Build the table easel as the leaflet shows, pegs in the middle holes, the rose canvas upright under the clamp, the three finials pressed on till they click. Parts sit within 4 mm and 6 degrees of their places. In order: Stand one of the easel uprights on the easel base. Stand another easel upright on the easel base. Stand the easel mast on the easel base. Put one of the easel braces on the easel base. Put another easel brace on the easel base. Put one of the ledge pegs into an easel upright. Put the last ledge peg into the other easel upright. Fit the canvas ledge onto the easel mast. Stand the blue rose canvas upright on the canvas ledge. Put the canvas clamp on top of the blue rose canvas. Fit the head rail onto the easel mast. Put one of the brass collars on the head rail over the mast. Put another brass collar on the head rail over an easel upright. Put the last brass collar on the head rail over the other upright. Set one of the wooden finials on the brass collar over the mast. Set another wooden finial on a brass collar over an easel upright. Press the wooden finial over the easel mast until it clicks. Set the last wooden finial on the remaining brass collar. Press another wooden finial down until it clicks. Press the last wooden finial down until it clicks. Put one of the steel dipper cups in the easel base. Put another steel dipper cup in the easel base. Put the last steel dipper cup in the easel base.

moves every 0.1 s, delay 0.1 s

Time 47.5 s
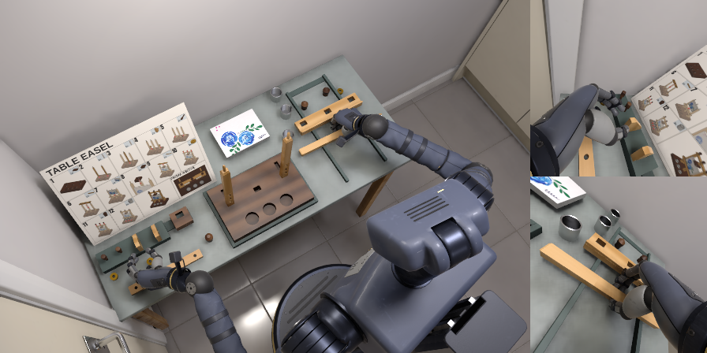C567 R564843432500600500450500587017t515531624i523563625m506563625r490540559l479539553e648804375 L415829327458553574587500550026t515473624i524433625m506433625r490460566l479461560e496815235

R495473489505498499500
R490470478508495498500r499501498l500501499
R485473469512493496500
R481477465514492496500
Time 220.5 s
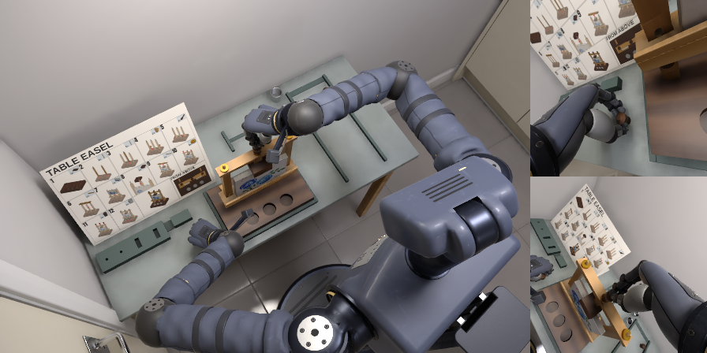C567 R497761382501600500414500550000t516544623i524550625m507549625r490540563l479540556e581739413 L460844345500600501581500441017t516469624i524437625m507437625r490457556l478458551e447747274

R500507500m499500500r500500497l500500498
R500508500r499501498l500501499
R500510500
R500513501t501509497i499496498m500499499r500501501l500500501
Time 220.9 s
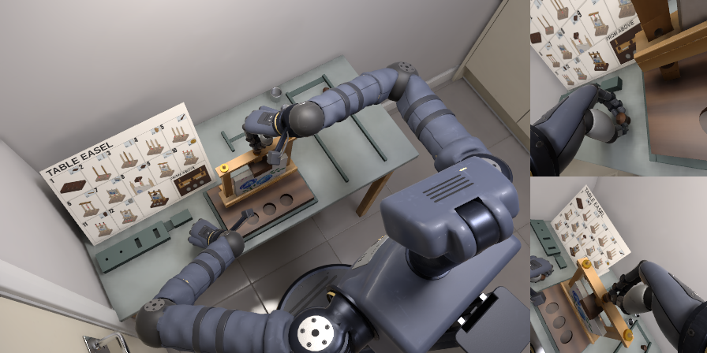C567 R497762381499600501414499550000t515542623i524550625m505548624r490541559l479540554e582740413 L460844345500600501581501441017t516469624i524437625m507437625r490457556l478458551e447747274

R501514501t503523490i497489495m500493496
Rt502520492i497491496m500494497
Rr500500499
Rt501512496i496493497m500496499
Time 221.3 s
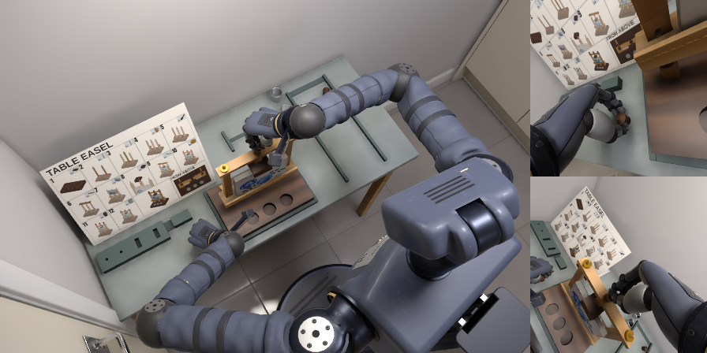C567 R497763381498600501414498550000t516544623i525550625m505547623r490541560l479540555e582741413 L460844345500600501581501441017t516469624i524437625m507437625r490457556l478458551e447747274

Rt500506498i497495498m501499500r499500500
R500510502t500504499i497496499m501500501r500500501
R500506502t500505498r500500502l500500501
R501502501t500507498i498494498m500499501r500500501
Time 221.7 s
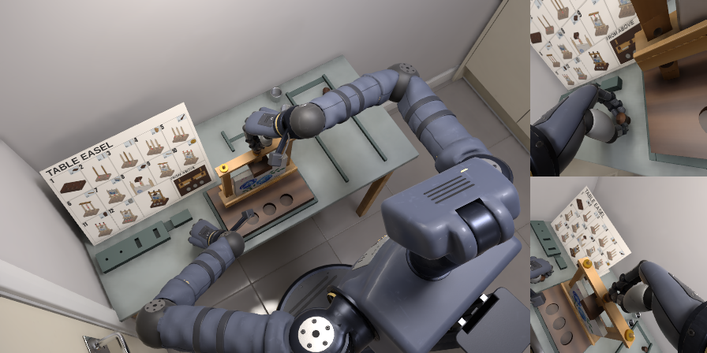C567 R497762381498600501413498550000t516544623i525551626m506547623r490541560l478540555e582741413 L460844345500600501581501441017t516469624i524437625m507437625r490457556l478458551e447748274

R500498501t500505498i499495498m500500501
R500496501t499503499i499497499m500502501
Rt499495500i501506500m501509501r500500502l501500501
Rt499485501i501514501m501517502l500500502
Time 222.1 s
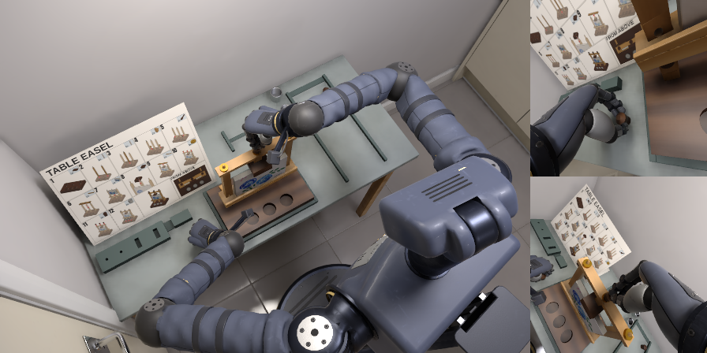C567 R497762382500600500414500550000t516543624i524550626m506548624r490541561l478540556e582740413 L460844345500600501581500441017t516469624i524437625m507437625r490457556l478458551e447748274

Rt499482501i500513500m500515501r500500502
Ri499514500m500513500r500500502l500500502
Rr500500502
Rr500500502
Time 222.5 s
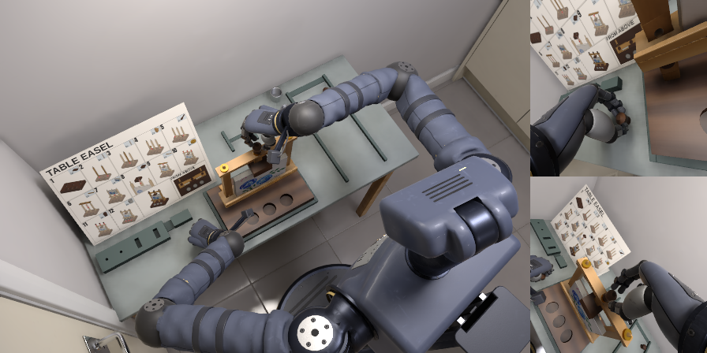C567 R497761382500600500414500550023t515527625i524565626m506565625r490541563l478540558e582740413 L460844345500600501581500441017t516469624i524437625m507437625r490457556l478458551e447747274

hold
Rr500499501l500499501
Rr500499501
R500503500l501499501
R499507500
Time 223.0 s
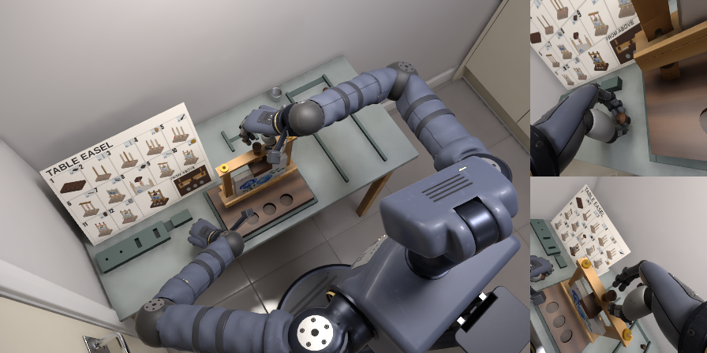C567 R497761382500600500414500550030t515524625i524569626m507569625r490540566l478539559e582740413 L460844345500600501581500441017t516469624i524437625m507437625r490457556l478458551e447747274

R499510501
R499511501
R499509500
hold
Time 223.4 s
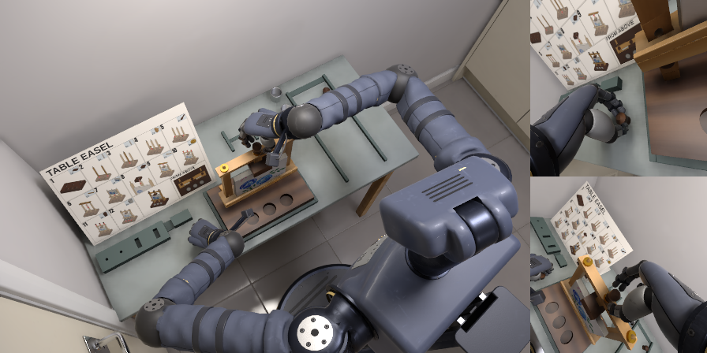C567 R497766382500600500414500550030t515524625i524569626m507569625r490540566l479539560e582742412 L460844345500600501581500441017t516469624i524437625m507437625r490457556l478458551e447747274

hold
Rt500505500i500494500m500496500
Rt500506500i500493500m500495500
Rt500506500i500493500m500495500
Rt500505500i500493500m500495500
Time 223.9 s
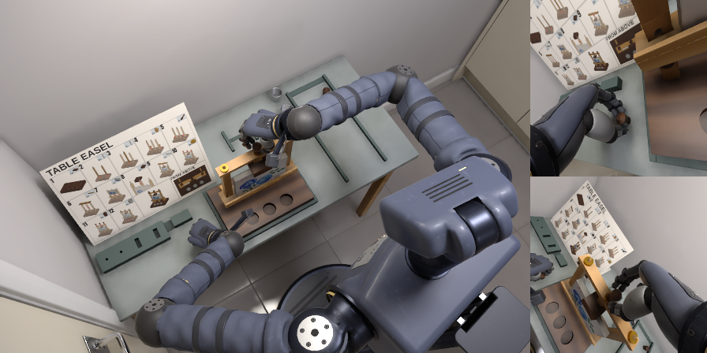C567 R496766382500600500414500550023t515528625i524565626m507566625r490540566l479539560e583743412 L460844345500600501581500441017t516469624i524437625m507437625r490457556l478458551e447747274

Rt500501500i500498500m500499500
Rt500505498i499497498m500498499r500500499l500500499
Rt501510497i499496498m499497498r500500497l500500498
Rt501513496i499494498m499495498l501500497
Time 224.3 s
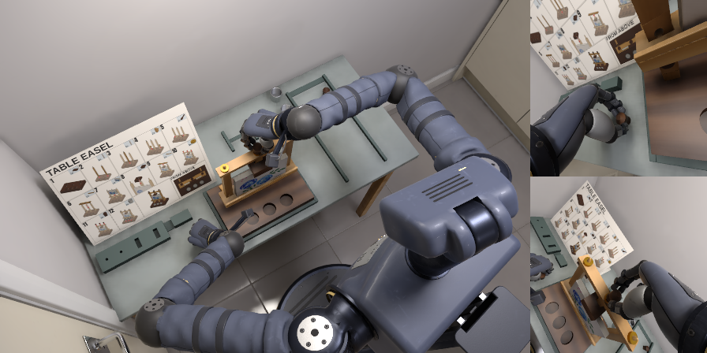C567 R496766382500600500414500550019t515529625i524562626m507564626r490540566l479539560e582743412 L460844345500600501581500441017t516469624i524437625m507437625r490457556l478458551e447747274

Rr500500497
Ri499493498m500495498r500500497l501501497
Rr500500497 Lm499507497l500500499
Rr500500497l500500498
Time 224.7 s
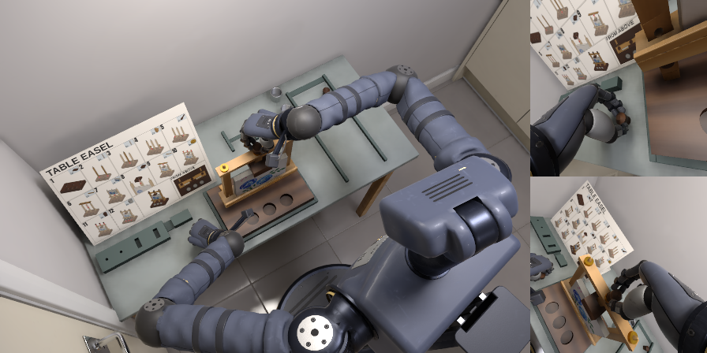C567 R496766382500600500414500550017t515531624i524562626m506564625r490540563l479539557e583743412 L460844345500600501581500441017t516469624i524437625m507437625r490457556l478458551e447747274

Rr500500497l500500498
hold
R500498500r500501498l500501498
R500496500
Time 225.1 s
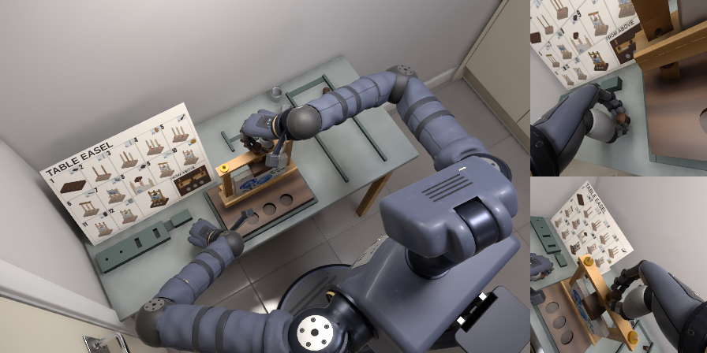C567 R496766382500600500414500550017t515531624i525562626m506564625r490540559l479540553e583743412 L460844345500600501581500441017t516469624i524437625m506437625r490457556l478458551e447747274

hold
R500498500i498493498r499501498l500501499
hold
hold
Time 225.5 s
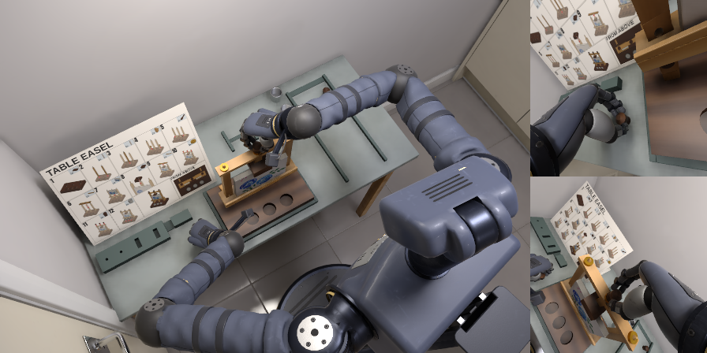C567 R496765382500600500414500550017t515531624i524562626m506564625r490541557l479541552e582742412 L460844345500600501581500441017t516469624i524437625m506437625r490457556l478458551e447747274

Rr500502499l500501499
hold
R501500500
R501502500
R500503500t501506499i499497499m500497499 L500495500
